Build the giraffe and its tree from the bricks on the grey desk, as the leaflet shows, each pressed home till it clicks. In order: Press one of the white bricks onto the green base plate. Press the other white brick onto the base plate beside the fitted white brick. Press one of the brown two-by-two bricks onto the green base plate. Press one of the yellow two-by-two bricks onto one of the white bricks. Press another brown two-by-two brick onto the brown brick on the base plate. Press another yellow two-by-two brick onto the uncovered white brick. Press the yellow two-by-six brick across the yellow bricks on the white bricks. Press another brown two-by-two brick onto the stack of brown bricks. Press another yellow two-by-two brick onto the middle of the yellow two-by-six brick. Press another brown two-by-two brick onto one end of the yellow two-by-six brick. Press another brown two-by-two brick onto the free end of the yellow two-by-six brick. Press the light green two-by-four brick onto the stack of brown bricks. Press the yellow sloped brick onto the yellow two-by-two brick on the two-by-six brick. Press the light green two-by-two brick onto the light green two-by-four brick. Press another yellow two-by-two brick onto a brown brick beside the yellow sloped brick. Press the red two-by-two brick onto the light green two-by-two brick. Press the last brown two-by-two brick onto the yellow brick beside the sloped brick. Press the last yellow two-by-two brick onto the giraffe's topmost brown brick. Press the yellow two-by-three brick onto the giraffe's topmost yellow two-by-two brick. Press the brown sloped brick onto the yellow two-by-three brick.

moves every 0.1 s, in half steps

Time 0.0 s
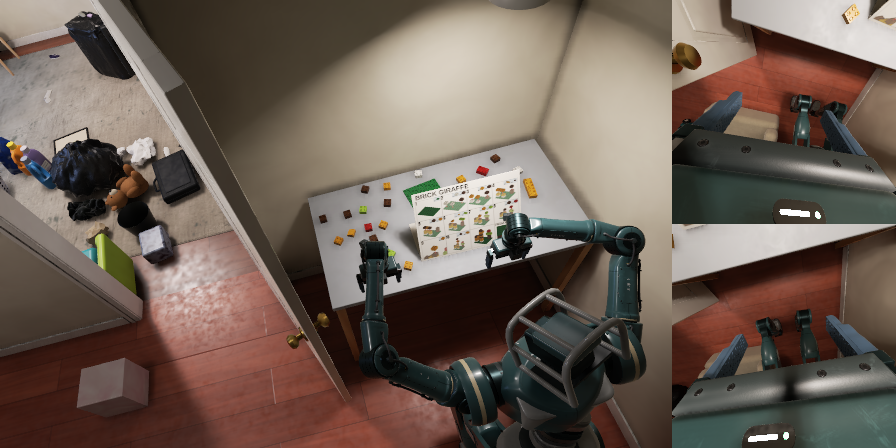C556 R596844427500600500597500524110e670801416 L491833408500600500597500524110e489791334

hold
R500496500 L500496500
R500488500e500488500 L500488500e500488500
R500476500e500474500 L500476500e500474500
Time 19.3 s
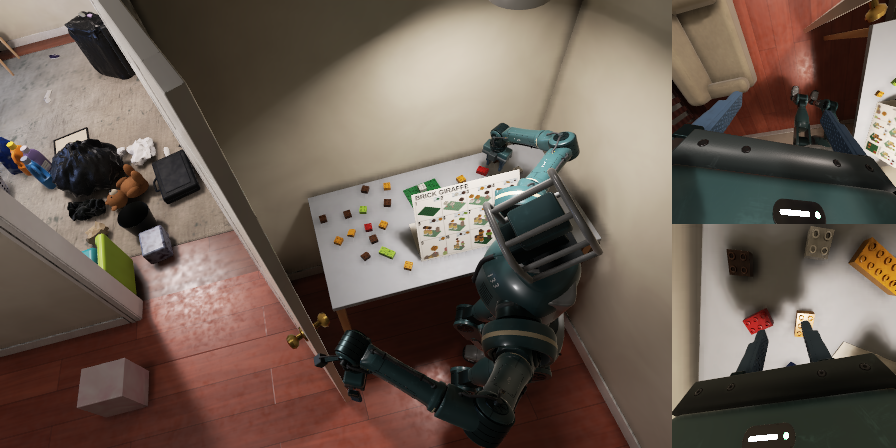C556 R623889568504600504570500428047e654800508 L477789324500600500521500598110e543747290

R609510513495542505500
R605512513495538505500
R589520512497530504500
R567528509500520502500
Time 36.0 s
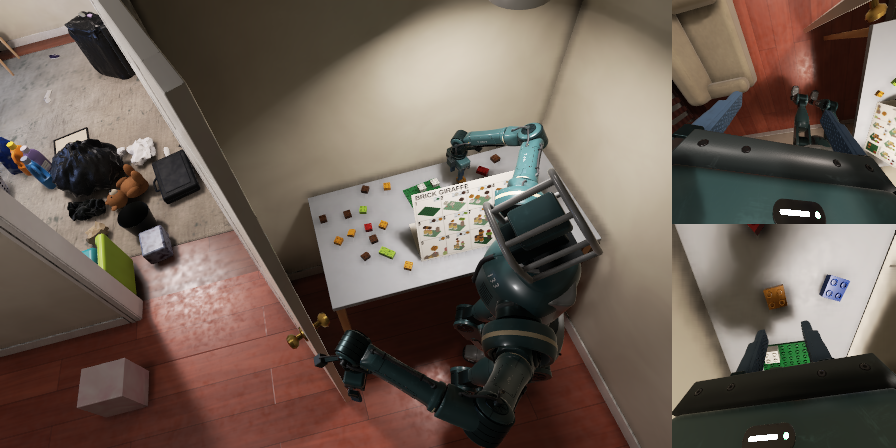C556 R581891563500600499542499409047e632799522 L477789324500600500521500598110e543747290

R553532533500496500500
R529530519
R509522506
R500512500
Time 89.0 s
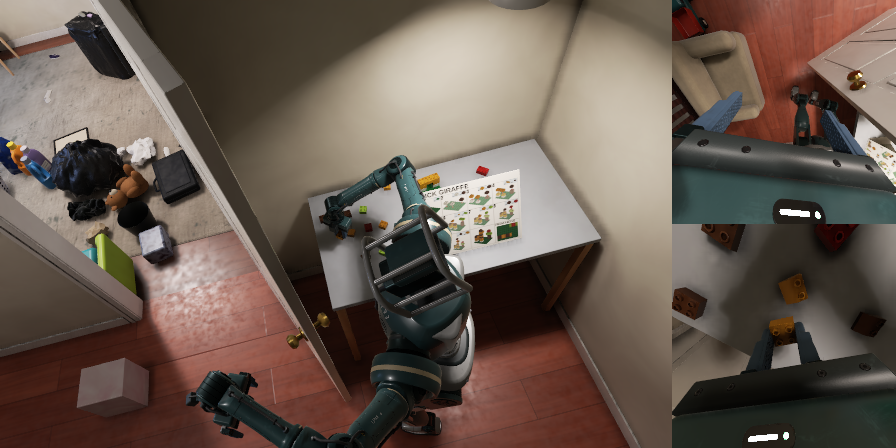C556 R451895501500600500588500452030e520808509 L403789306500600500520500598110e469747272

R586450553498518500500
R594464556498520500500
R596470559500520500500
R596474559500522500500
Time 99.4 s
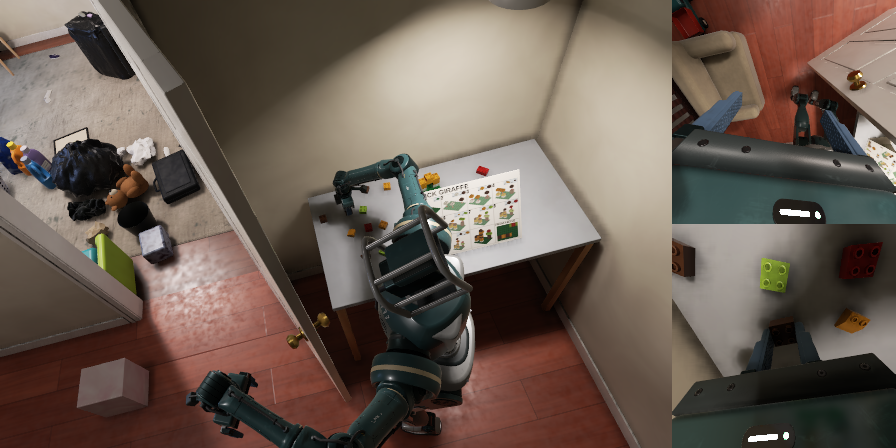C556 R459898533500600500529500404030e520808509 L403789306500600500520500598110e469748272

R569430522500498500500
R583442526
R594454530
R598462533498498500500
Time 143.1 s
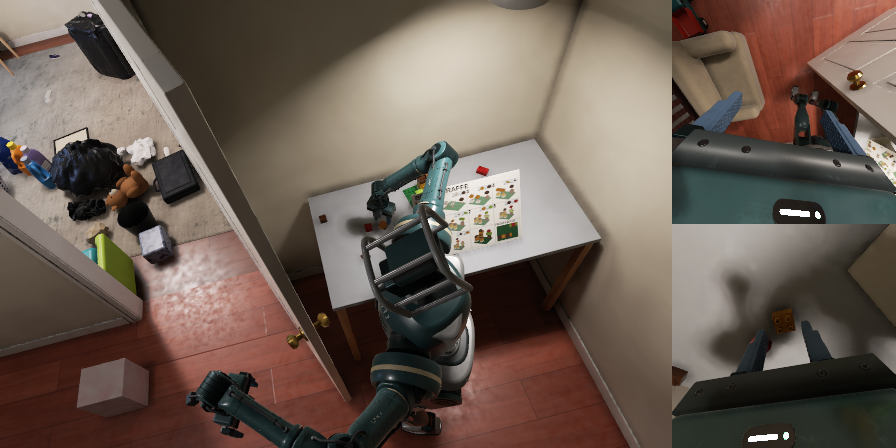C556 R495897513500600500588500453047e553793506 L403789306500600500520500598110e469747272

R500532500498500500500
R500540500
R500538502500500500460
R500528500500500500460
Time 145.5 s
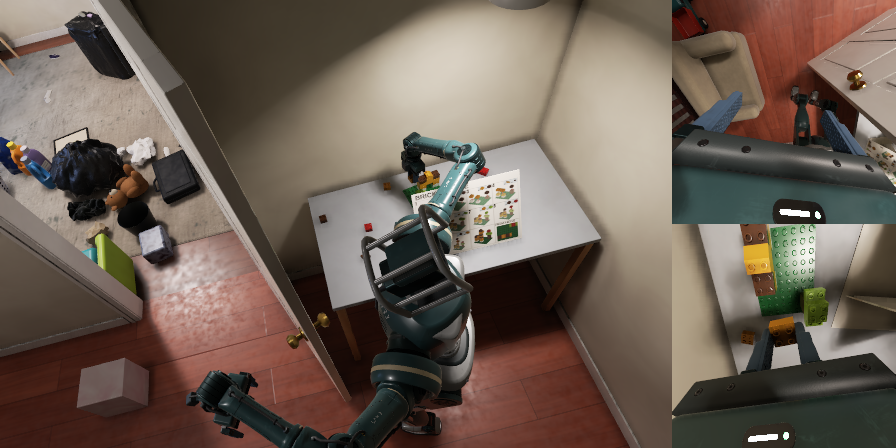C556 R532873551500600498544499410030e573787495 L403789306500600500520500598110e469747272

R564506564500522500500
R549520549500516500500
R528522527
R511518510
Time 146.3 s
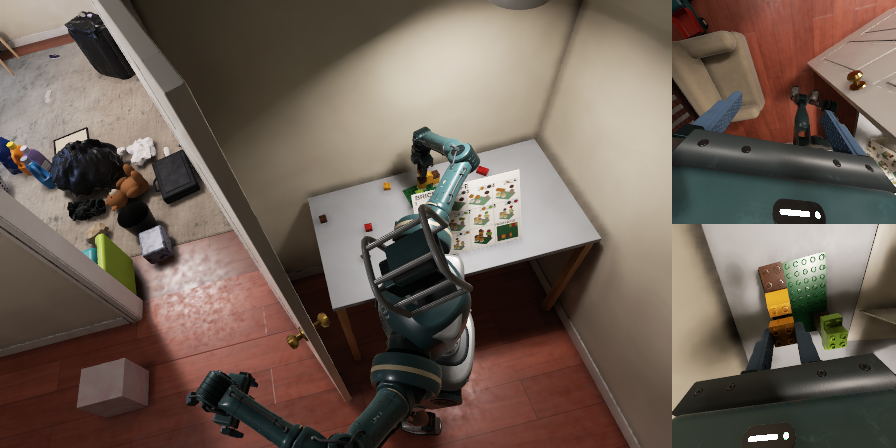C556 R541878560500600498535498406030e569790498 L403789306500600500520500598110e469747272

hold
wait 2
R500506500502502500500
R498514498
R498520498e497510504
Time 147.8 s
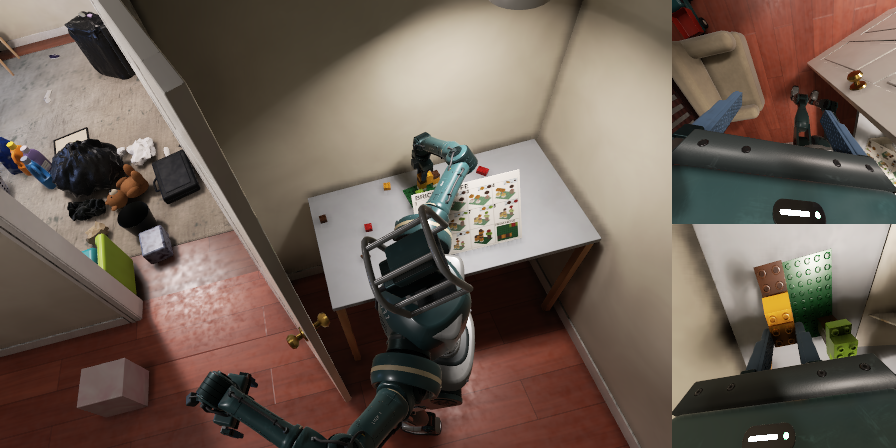C556 R541885560499600499534500406030e567793499 L403789306500600500520500598110e469747272

hold
R500512500
R500520500
R500524500
R500526500
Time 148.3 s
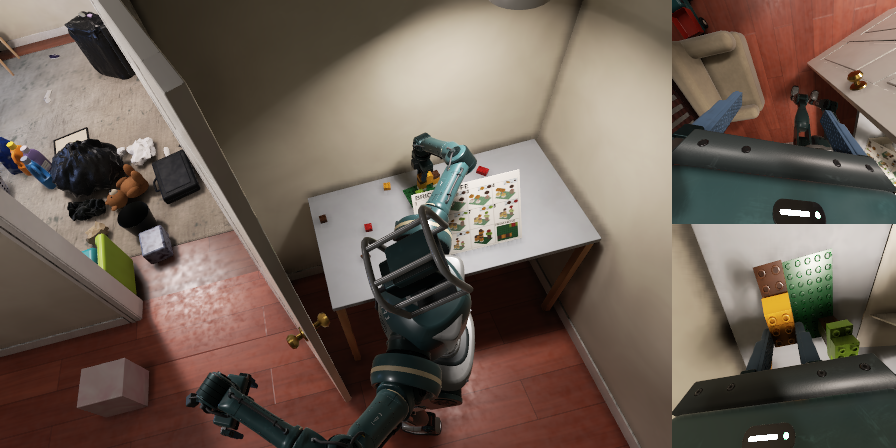C556 R541885560500600500534500406030e567793500 L403789305500600500520500598110e469747272

R500528500
R500526500
R500514500
R500504500500498500517
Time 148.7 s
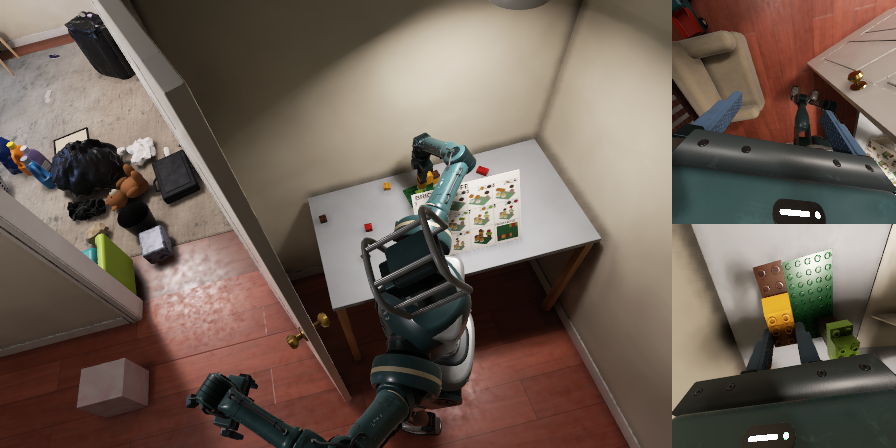C556 R541885560500600500534500406030e566793500 L403789305500600500520500598110e469748272

R500502500
hold
R500496498
hold
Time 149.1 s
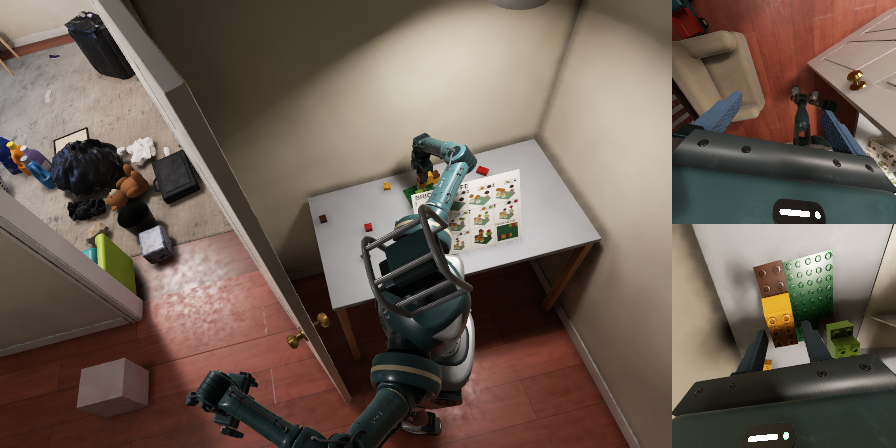C556 R541886559500600500535500406047e567793499 L403789306500600500520500598110e469747272

hold
R500484500
R494466497500502500500
R473458479500504500500
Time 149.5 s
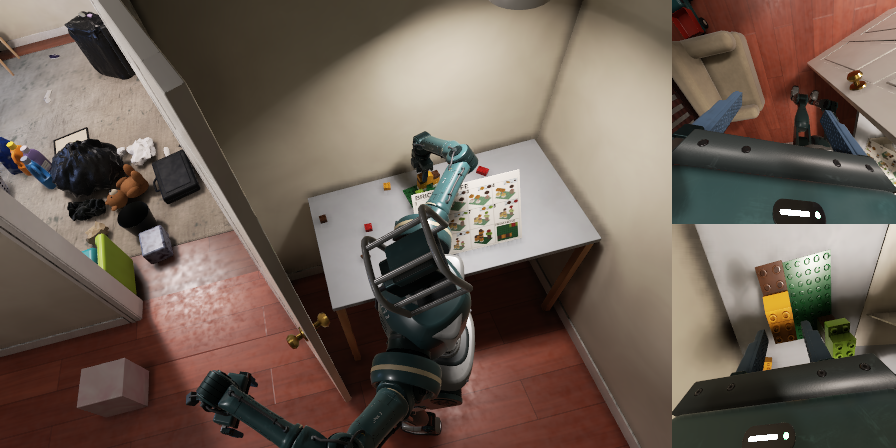C556 R541882559500600500534500406047e568791499 L403789306500600500520500598110e469747272

R446462460500504500500e516482489
R426474445500506500500e512482490
R415488439500508500500e500488498
R413500437500508500500e491494505
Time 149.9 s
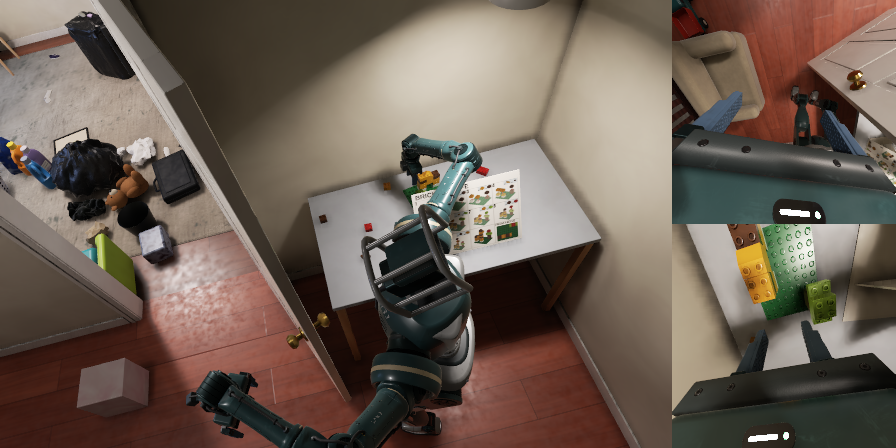C556 R527877549500600500530500405047e570788497 L403789306500600500520500598110e469747272

R412506434500508500500
R412510434500508500500
R412512434500510500500
R411516436500510502500
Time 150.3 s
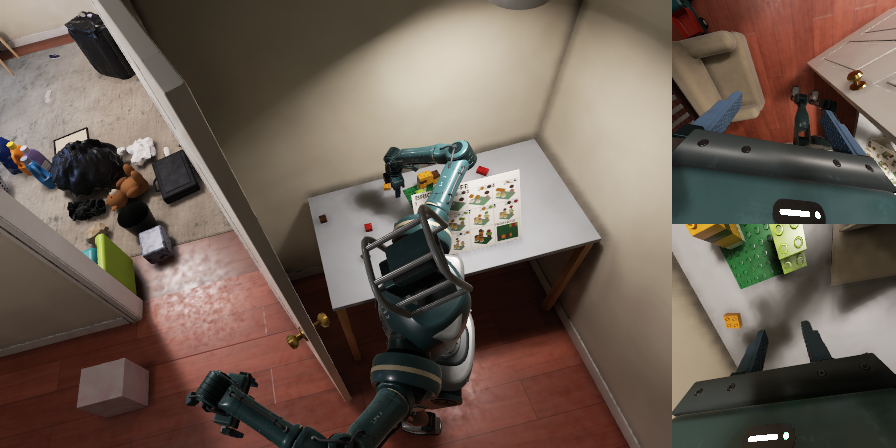C556 R509878535500600500525500403047e566788500 L403789306500600500520500598110e469748272

R414520435500510502500
R413524437500508500500
R415528437500508500500
R417536439500508500500
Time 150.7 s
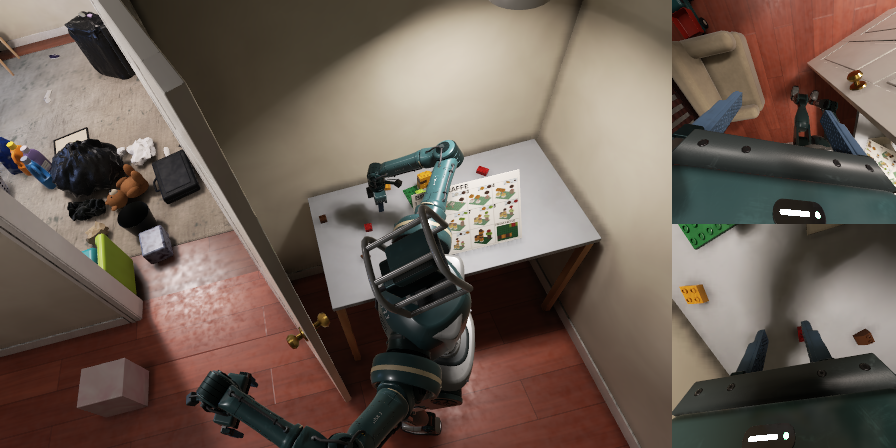C556 R491883522500600500519500402047e555791505 L403789306500600500520500598110e469748272

R424546445500508500500
R444554458500506500500
R466556474500504500500
R484542487
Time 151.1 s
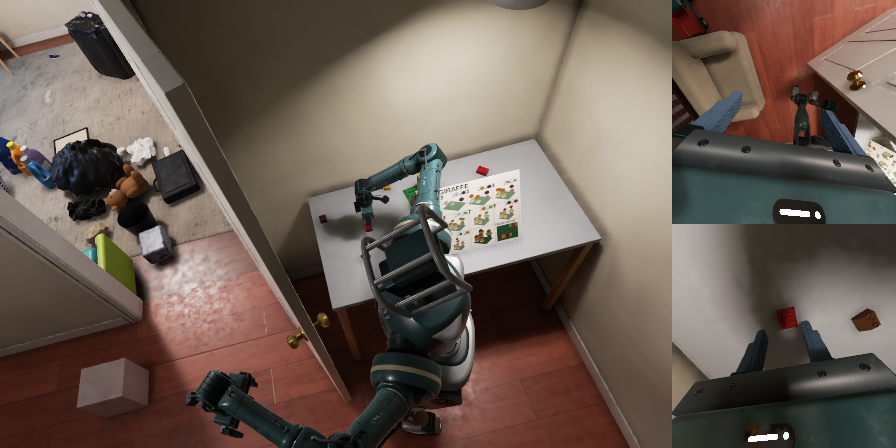C556 R479893513501600500514500401047e543798509 L403789306500600500520500598110e469748272

R495526495
R500512500500500502500
R502506500
R502502502
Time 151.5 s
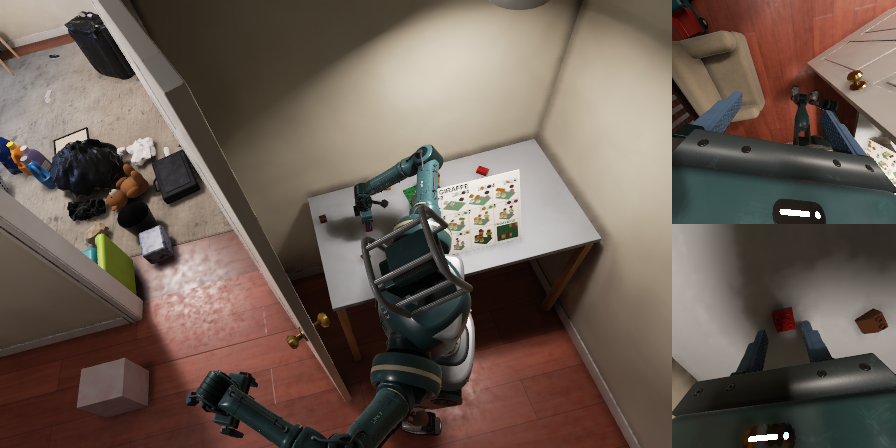C556 R478897512500600500514500401047e541799509 L403789306500600500520500598110e469748272

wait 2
R500500500
R500502500
R502516498
R502530498
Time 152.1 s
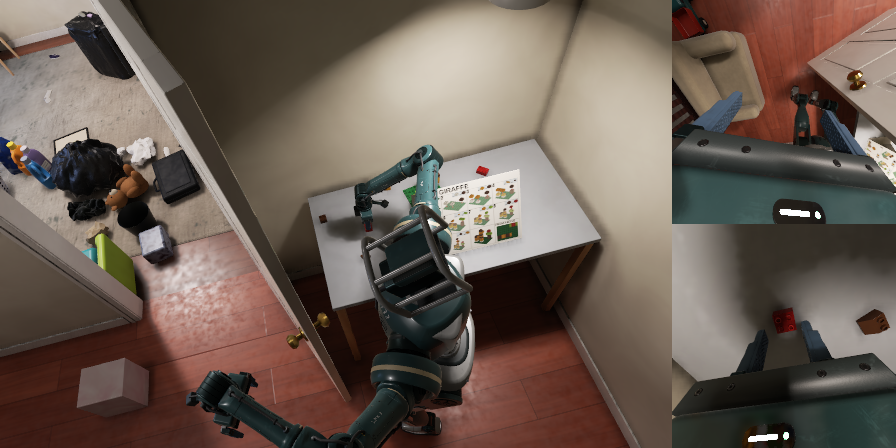C556 R479898512500600500514500401047e541800509 L403789306500600500520500598110e469748272

R502536498
R500536500500500500460
R500528500500500498460
R500516500500500500460
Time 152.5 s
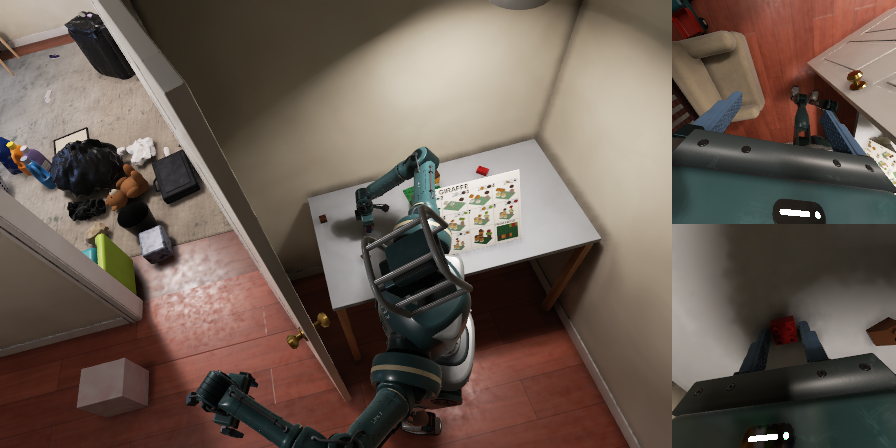C556 R479905512500600500514500401038e537802510 L403789306500600500520500598110e469748272

R500506500500500500462
hold
R500504500
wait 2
R502490500
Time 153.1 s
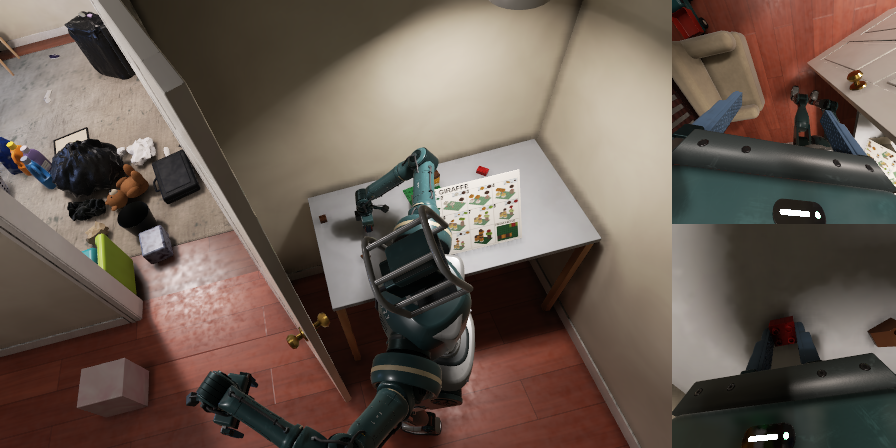C556 R479906512500600500514500401030e537802510 L403789306500600500520500598110e469748272

R502472502500498500500
R506444513500496500500
R514424523500496500500
R528420539500494500500
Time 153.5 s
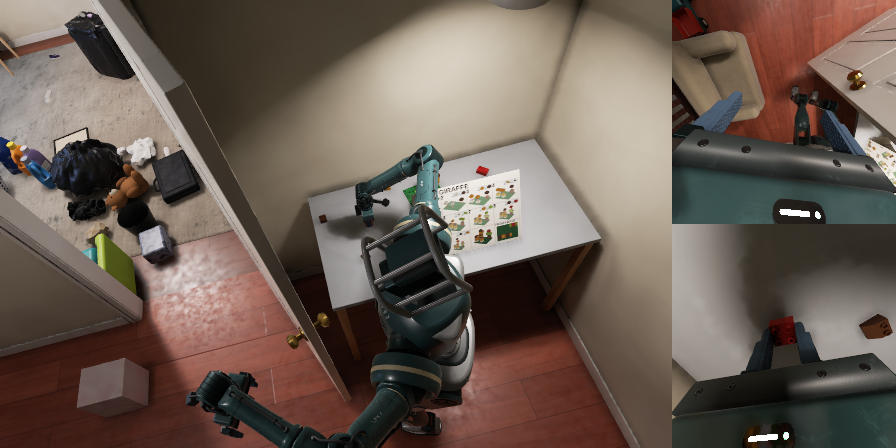C556 R480896514500600500516500401030e543798509 L403789306500600500520500598110e469748272

R542426550500492500500e561470486
R555436556500492500500e566478481
R564446555498492502500e561476478
R572454555498492500500e555472477
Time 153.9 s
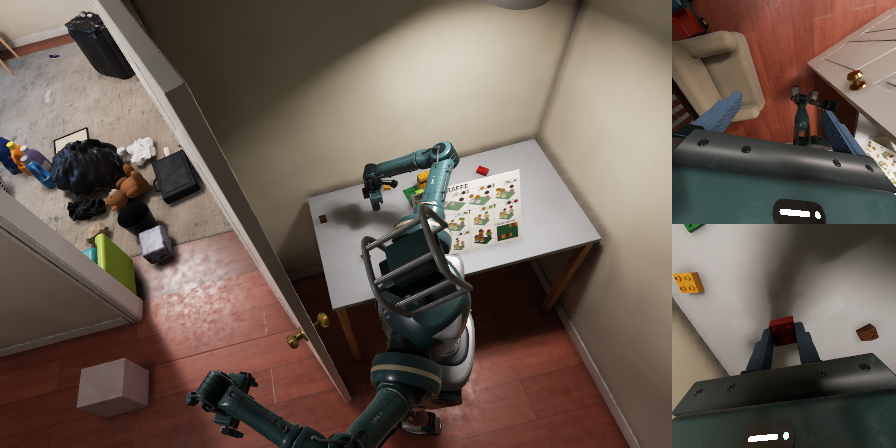C556 R491882525499600500522500402030e555793505 L403789306500600500520500598110e469747272

R579460552500492500500e553474474
R586464543500492500500e558478469
R591468536500492500500e556480467
R595474528500492500500e557482463
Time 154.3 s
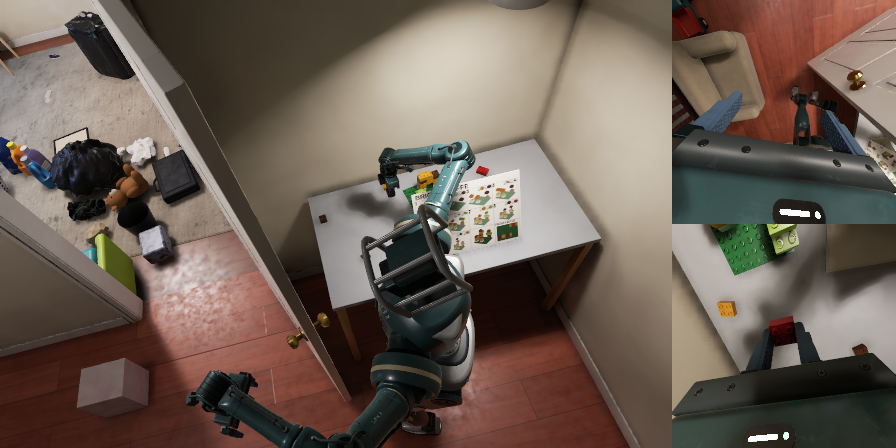C556 R508874535499600500527500404030e567788499 L403789306500600500520500598110e469747272

R598480519500492500500
R600486509500492500500
R597492500500492498500
R582506494500494498500
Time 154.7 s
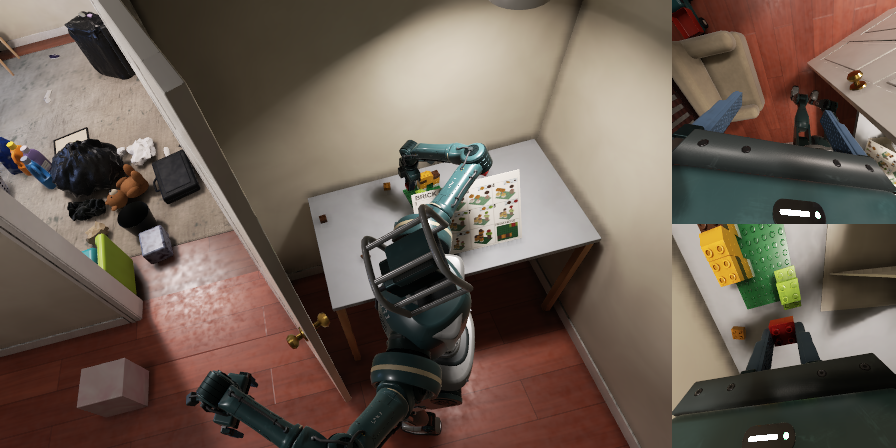C556 R528871537499600500533500406030e578783490 L403789306500600500520500598110e469747272

R561520490
R532522493e514508488
R511516498e505508497
R500510500
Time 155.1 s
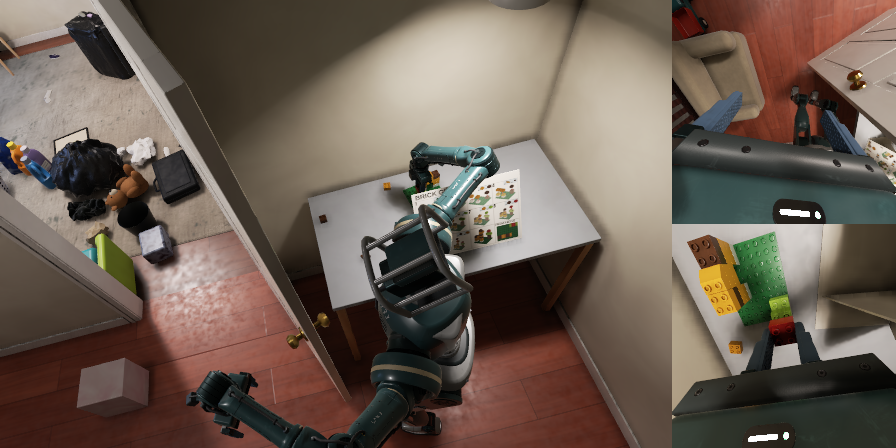C556 R537875536499600500534500406030e582783487 L403789306500600500520500598110e469748272

R500506500
R498504502
hold
R500502500
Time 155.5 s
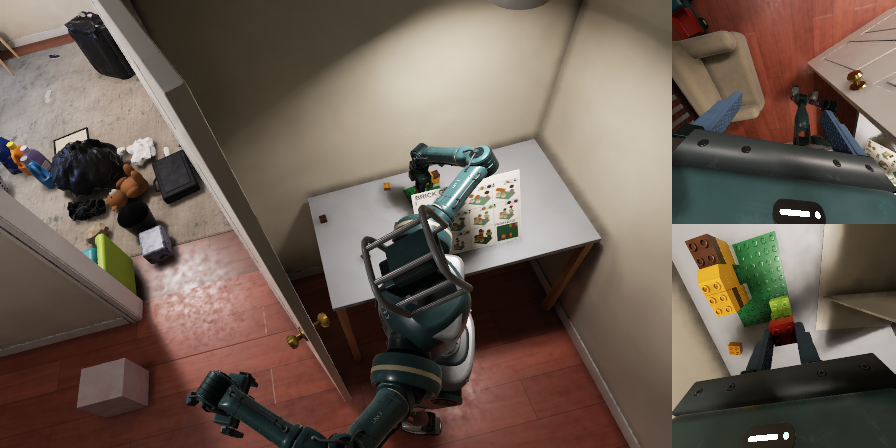C556 R537876536500600500534500406030e581783487 L403789306500600500520500598110e469748272

hold
R500500500
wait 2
R500510502498498500500
R498518502
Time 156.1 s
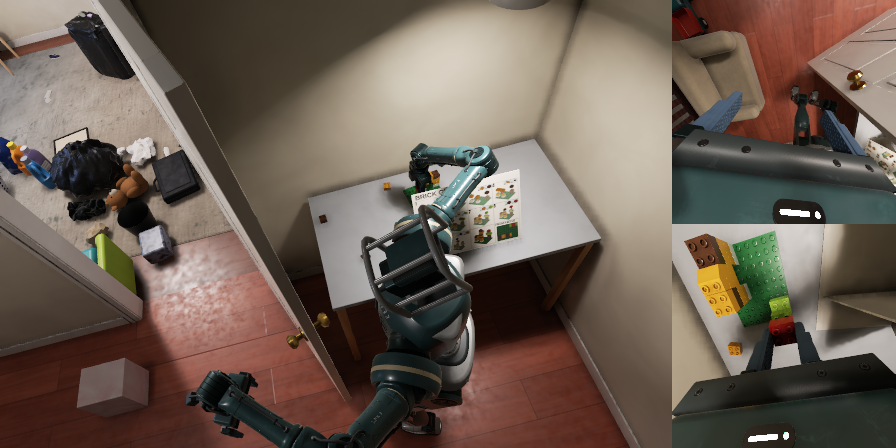C556 R537876536500600499534499406030e581784488 L403789306500600500520500598110e469748272

R498518502
R500512500
R500510500
R500508500
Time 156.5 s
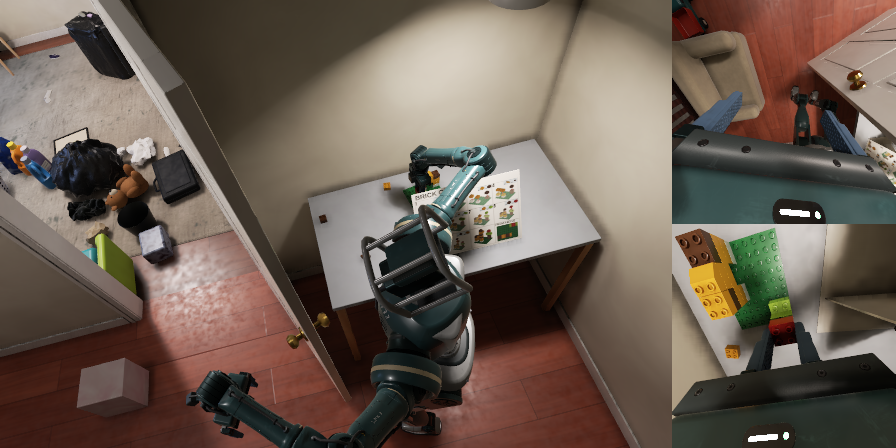C556 R536879536500600499535499406030e580785489 L403789306500600500520500598110e469748272

hold
hold
hold
R500510500
R500518500
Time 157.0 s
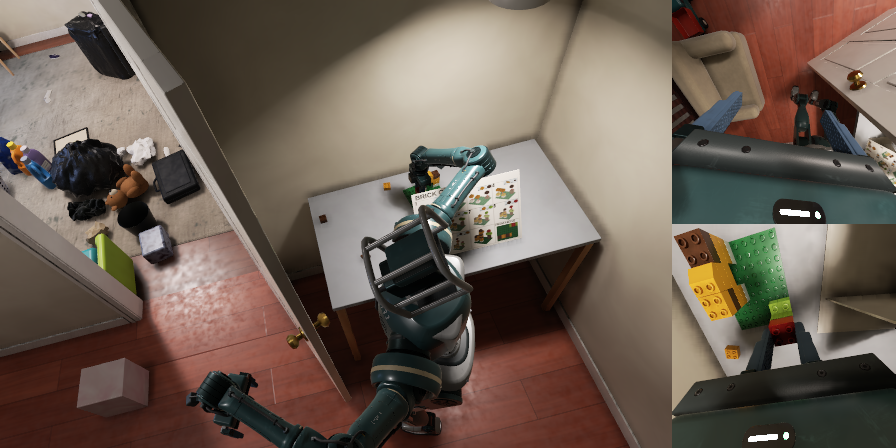C556 R536880536500600499535499406030e579785489 L403789306500600500520500598110e469748272

R500522500
R500524500
R500526500
R500524500
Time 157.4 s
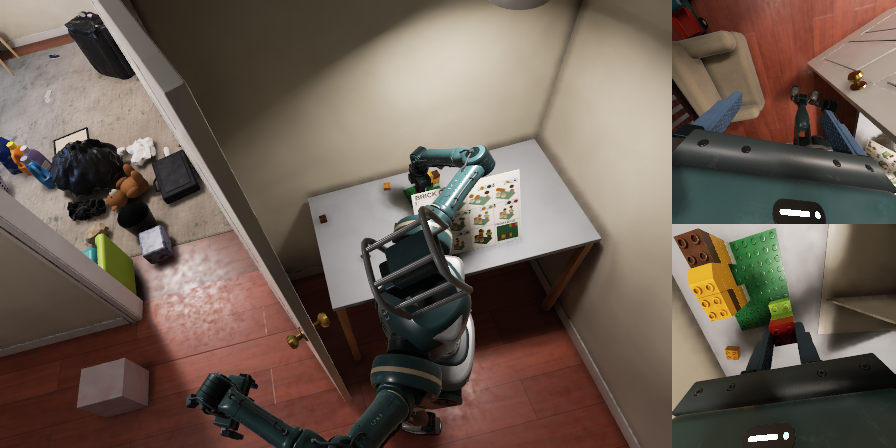C556 R536880537501600500534499406030e579785490 L403789305500600500520500598110e469748272

R500514500
R500502500498498502517
R500500500
hold
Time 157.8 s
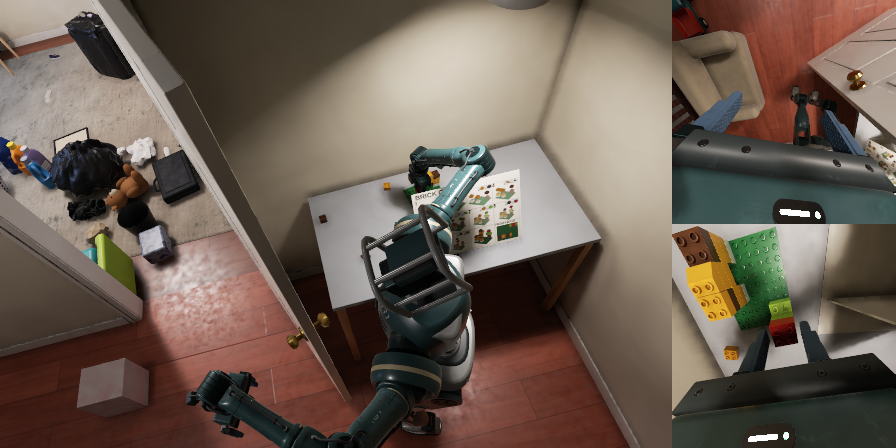C556 R536881537500600499535499406047e579785490 L403789306500600500520500598110e469748272

hold
R500498500
hold
hold
hold
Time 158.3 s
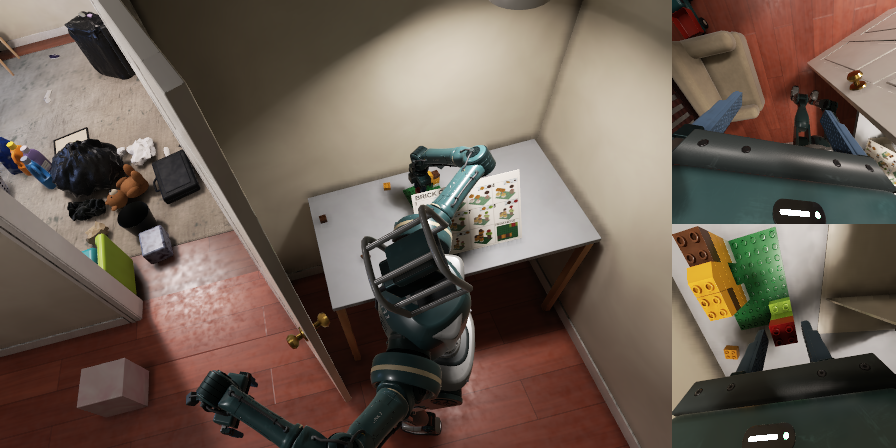C556 R536880537500600499535499406047e579785489 L403789306500600500520500598110e469748272

R500484500e507498493
R494470499e510494489
R466462496500502500500e498496502
R436464495e481498517
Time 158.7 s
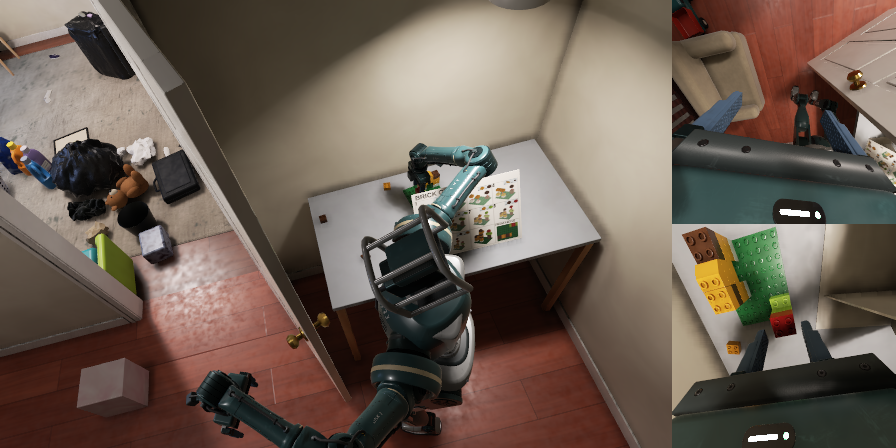C556 R534875536500600499535499406047e580784489 L404789306500600500520500598110e469747272

R410476495500502500500e466506531
R398492493500502500500
R394500492
R394504492500504500500
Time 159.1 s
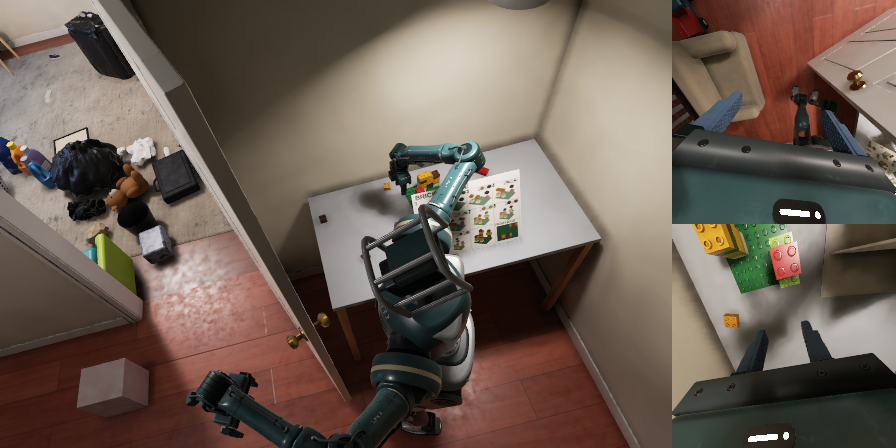C556 R514872535500600499534499406047e571786496 L403789306500600500520500598110e469747272

R393506494502504500500
R392508494502504500500
R394508492
R394510492500502500500
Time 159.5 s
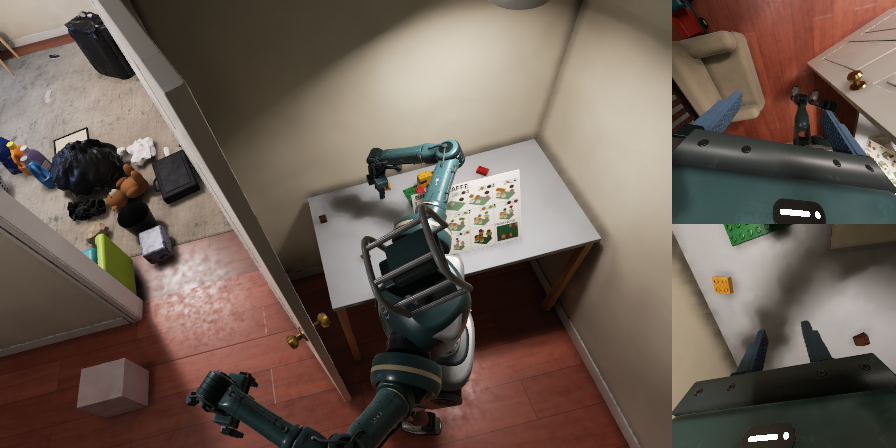C556 R492873533500600499531499405047e556791504 L403789306500600500520500598110e469747272

R393512494500504500500
R393516494
R395516495502504500500
R396518493
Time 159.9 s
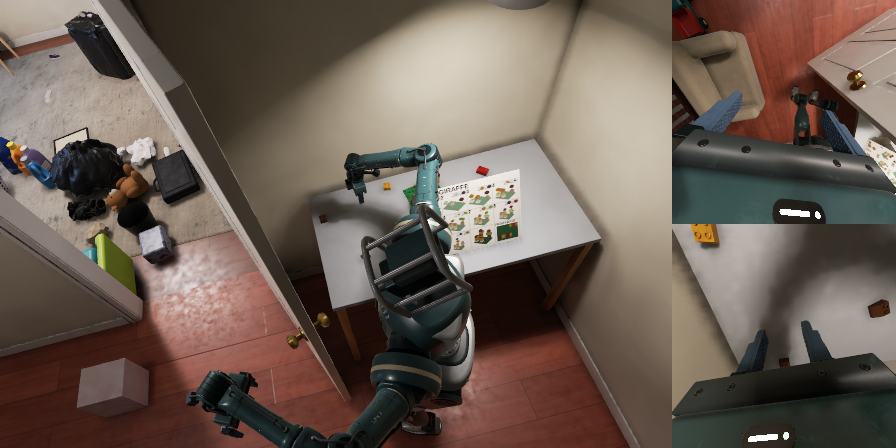C556 R470876532501600499529499404047e539799510 L403789306500600500520500598110e469747272

R396520493502502500500
R396524493502502500500e403528498
R396526493502504502500
R397530495
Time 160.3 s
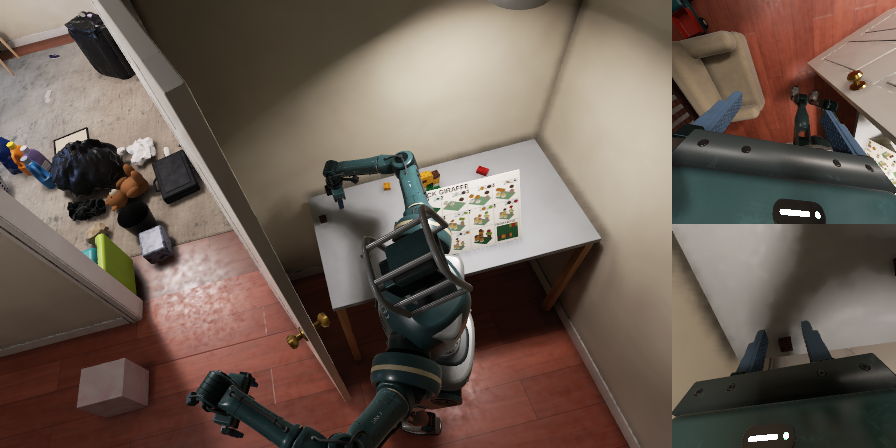C556 R448881530500600500527500404047e518805509 L403789306500600500520500598110e469747272

R404542494500502500500
R412550493500502500500
R434556495
R462556498502502500500
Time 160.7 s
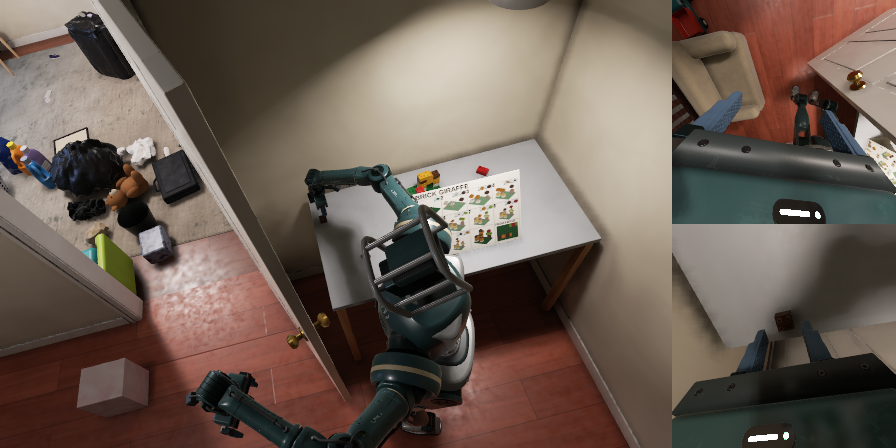C556 R430890528500600499525499403047e497813502 L403789306500600500520500598110e469747272

R484544501
R496528501
R500514502
R500506500
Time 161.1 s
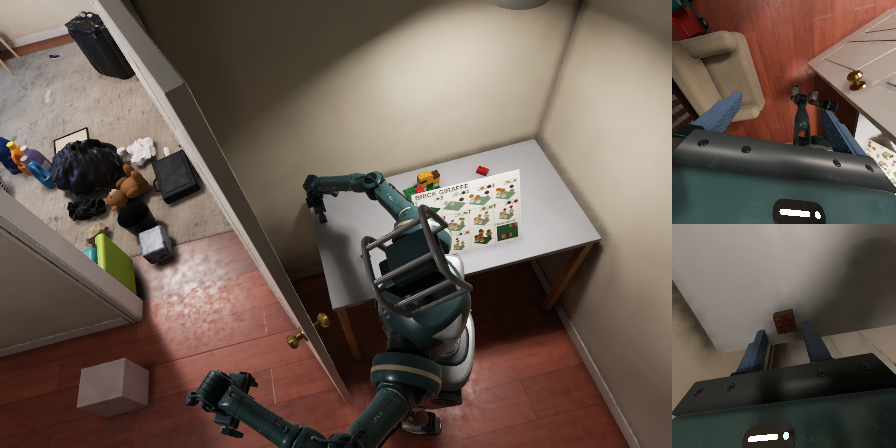C556 R428897528500600500525500403047e493817499 L403789306500600500520500598110e469747272

hold
hold
hold
R500514498
R501528496500498500500
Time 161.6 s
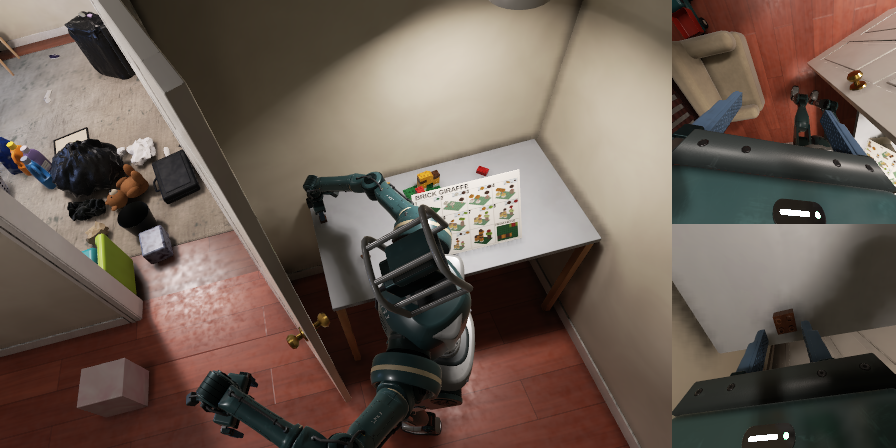C556 R428898528500600500524500403047e493817499 L403789306500600500520500598110e469747272

R501538496
R500536500500500500460
R498528500500500500460
R500516500500500500460
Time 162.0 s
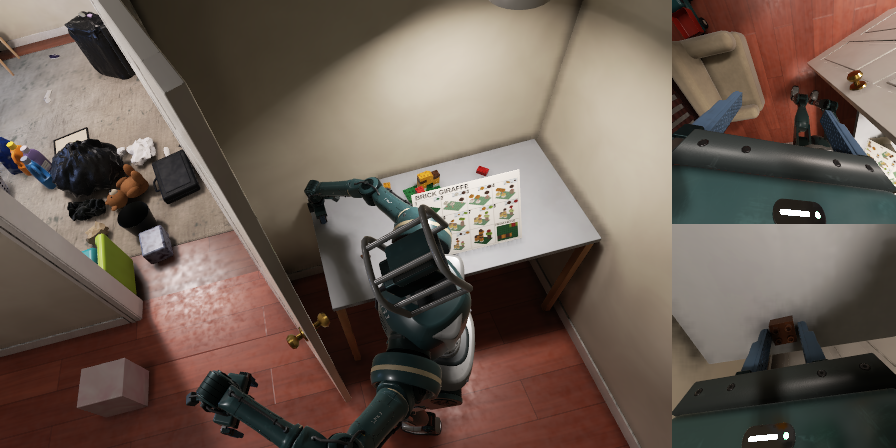C556 R428905528500600500525500403034e490821496 L403789306500600500520500598110e469747272

R500506500500500502466
R500506500
R500506500500500500500
hold
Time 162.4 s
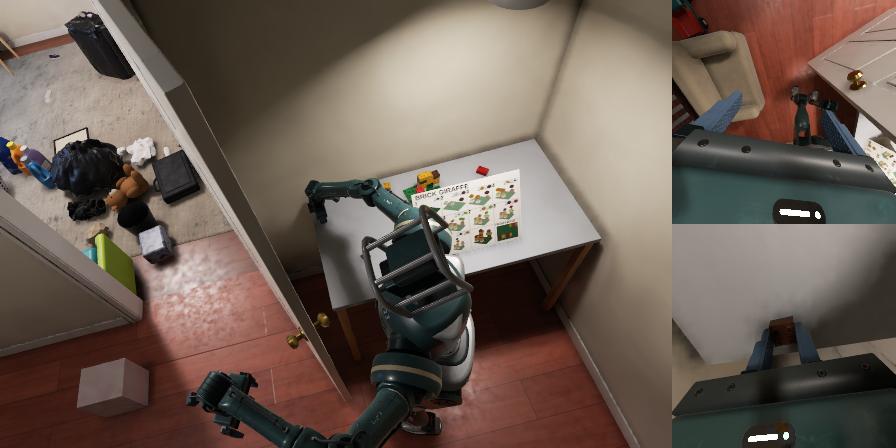C556 R428906528500600500525500403030e490821496 L404789306500600500520500598110e469747272

hold
R502488500
R506468501
R525438508
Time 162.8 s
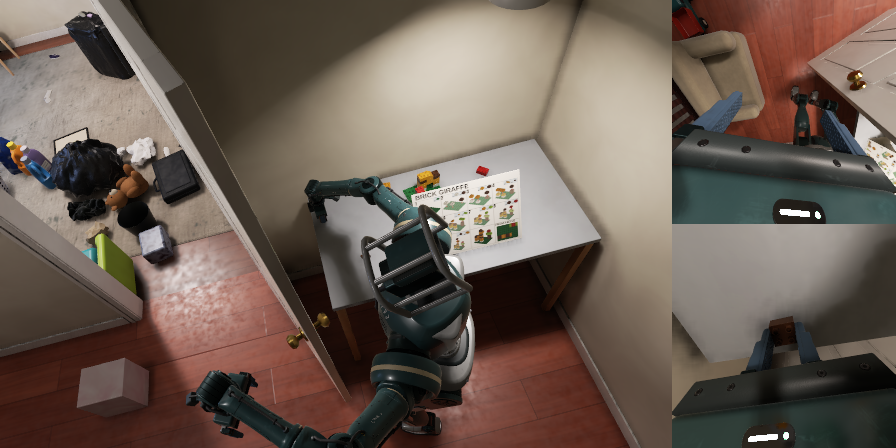C556 R428903528500600500525500403030e492820498 L403789306500600500520500598110e469748272

R549422512500498500500
R574424520
R589438523498498500500
R599450527498498500500
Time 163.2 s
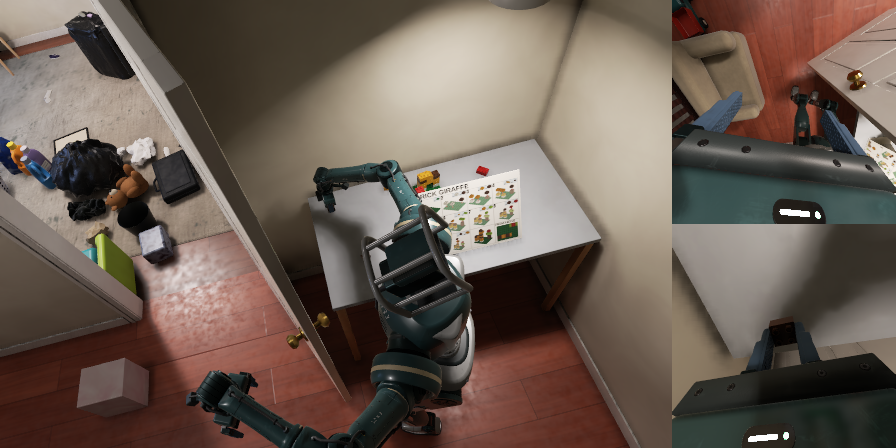C556 R442888532500600500527501404030e510810507 L403789306500600500520500598110e469747272

R603458527498496500500
R605464530
R606468530
R606472530498498498500
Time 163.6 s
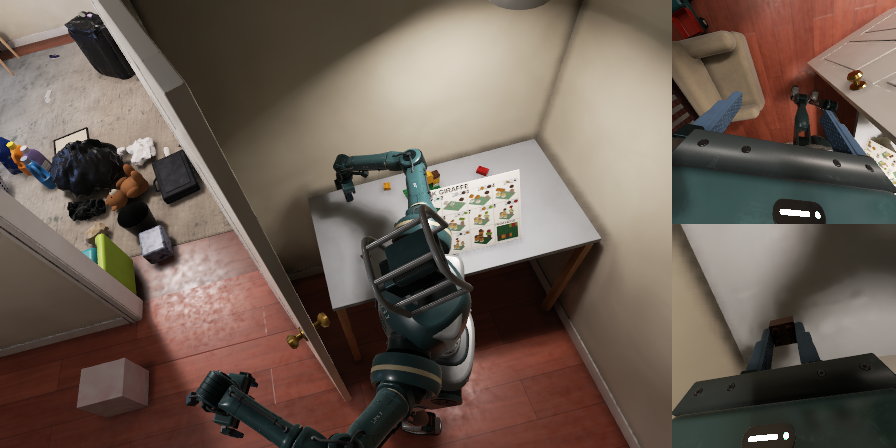C556 R463880538499600500528500404030e530802510 L403789306500600500520500598110e469747272

R609476528498496500500
R609478528500496500500
R610480531
R606482530500498500500e568470481
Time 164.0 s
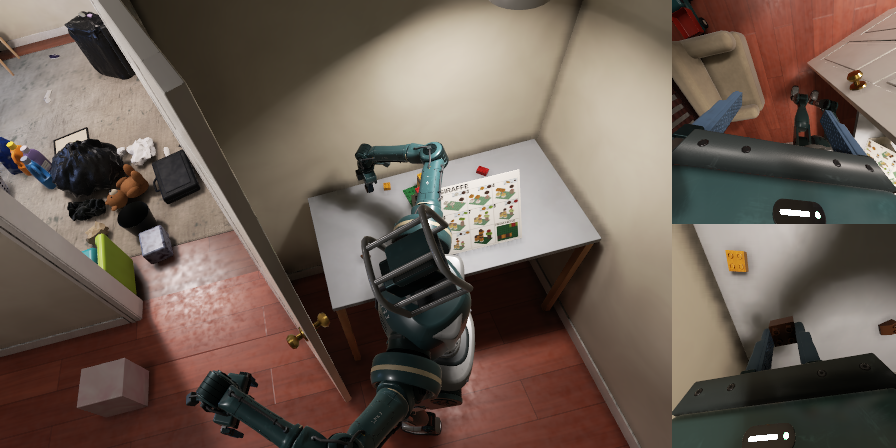C556 R486876544499600500530500405030e547795508 L403789306500600500520500598110e469747272

R608484530498496500500e564478478
R609486528
R610486531
R610490531500498498500
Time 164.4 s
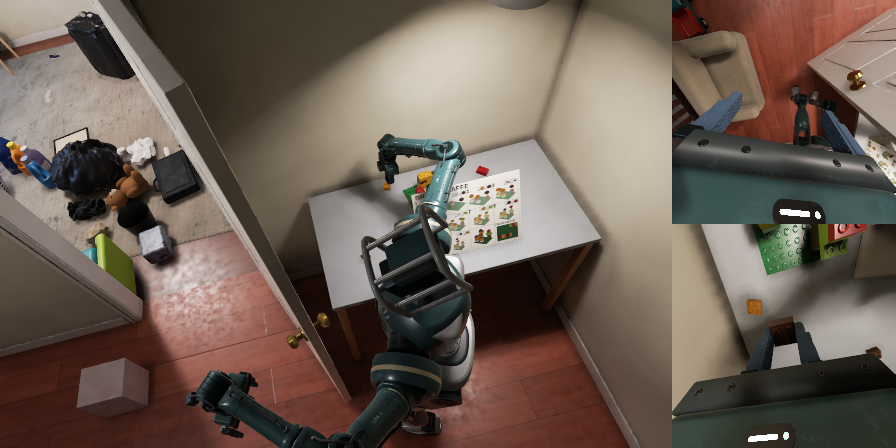C556 R509873550499600499532499405030e560789503 L403789306500600500520500598110e469747272

R610490531
R611496529500496500500
R608500530e534502481
R591510525e522510490
